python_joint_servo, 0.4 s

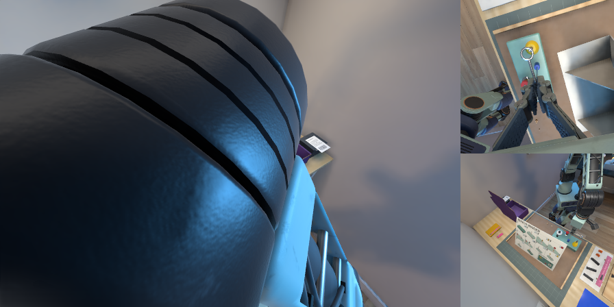R joints -91 27 -9 93 5 61 122, 85 510 1053, 0 0 -100, 67 74 0, 3. Torso joints 391. Base. Camera -5 158 1525, 63 19 -75, 29 -96 0
arm.servo_j([-1.582, 0.463, -0.159, 1.621, 0.083, 1.061, 2.131])
arm.gripper.move(0.003)
torso.move(0.391)
base.move(0.000, 0.000, 0.000)

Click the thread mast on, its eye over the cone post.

arm.servo_j([-1.582, 0.480, -0.156, 1.631, 0.086, 1.036, 2.131])
arm.gripper.move(0.000)
